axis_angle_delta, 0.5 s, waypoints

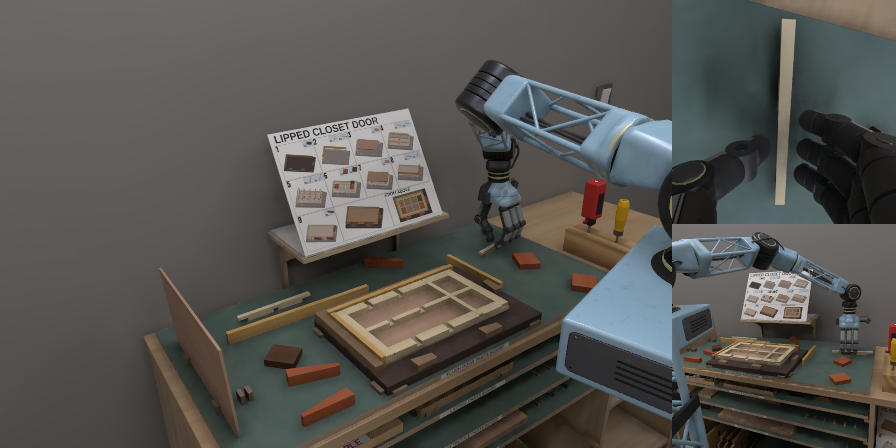R 670 -574 903, -7 1 -100, -99 9 7, 24, tips 0 -25 176, 30 23 179, 0 23 179, -30 22 178. Base. Camera -25 807 1610, 64 -65 -40, -72 -69 -5

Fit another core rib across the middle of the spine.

position: 0.0 0.1 -1.5; rotation: -0.51 -0.85 -0.13 0.2; gripper: 2.1; thumb: 0.0 0.2 0.0; index: 0.0 -0.3 -0.1; middle: 0.0 -0.3 -0.1; ring: 0.0 -0.3 -0.1
base: 0.0 0.0 0.0
